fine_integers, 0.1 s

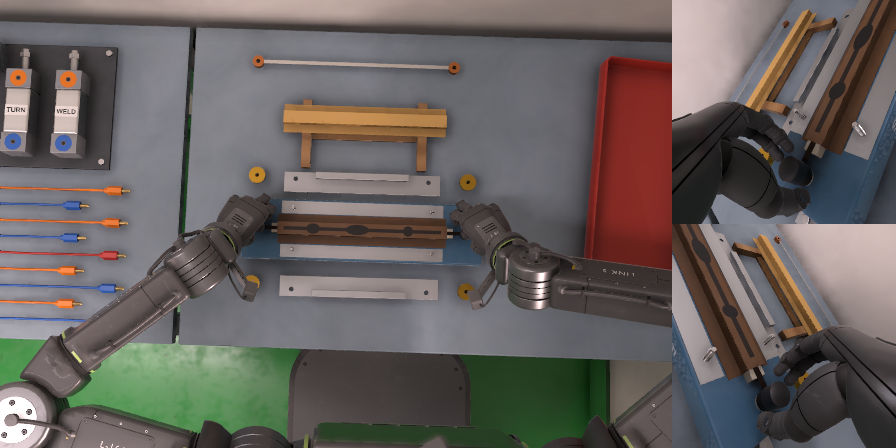R 421 -99 67, 0 0 -100, 86 50 0, 35, tips 13 16 105, 20 63 105, 5 63 105, -8 34 55, -18 33 50. L 421 246 67, 0 0 -100, -87 50 0, 35, tips 12 -16 105, 19 -63 105, 5 -63 105, -8 -33 56, -18 -33 50. Base. Camera 300 108 1240, 11 1 -99, 3 -100 0
42114,-9851,6682,-15652,-27231,-43,3486,1261,1564,10460,1993,6336,10497,490,6284,10486,-792,3384,5532,-1798,3273,5008,42130,24565,6699,15716,-27166,46,3480,1200,-1592,10454,1943,-6334,10492,498,-6330,10537,-806,-3338,5585,-1831,-3269,5030,0,0,0

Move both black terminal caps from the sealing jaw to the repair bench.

42072,-9841,6670,-15659,-27224,-31,2802,1261,2014,10460,1993,5986,10497,490,5934,10486,-792,3384,5537,-1793,3277,5019,42092,24548,6696,15729,-27167,36,2784,1300,-2042,10454,1943,-6034,10492,498,-5880,10536,-808,-3332,5584,-1820,-3270,5041,-1,-13,-2
